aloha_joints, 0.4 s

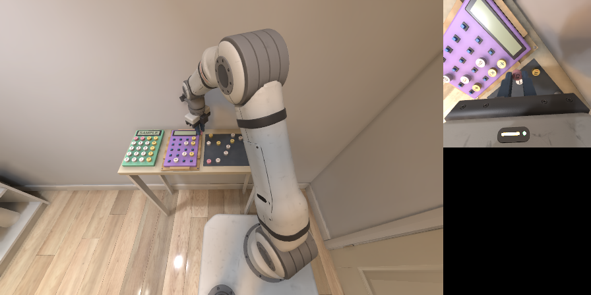R joints -30 30 100 0 51 -25, 529 272 74, 0 0 -100, 82 -58 0, 19. Torso joints 404. Camera -1 152 628, 61 2 -79, 3 -100 0
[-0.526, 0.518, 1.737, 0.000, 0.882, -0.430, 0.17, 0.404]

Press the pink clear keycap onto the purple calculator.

[-0.651, 0.587, 1.623, 0.009, 0.926, -1.011, 0.08, 0.404]
